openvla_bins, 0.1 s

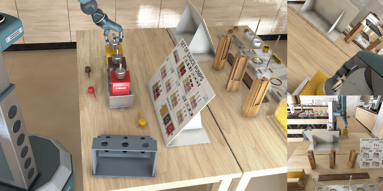R -148 -267 1472, -8 71 70, 98 -7 17, 25, tips 14 20 125, 15 73 125, 6 45 70. Base. Camera 1723, 7 -77 -64

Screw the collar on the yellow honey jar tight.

128 128 128 128 128 128 71 128 122 129 127 134 129 128 128 128 128 128 128
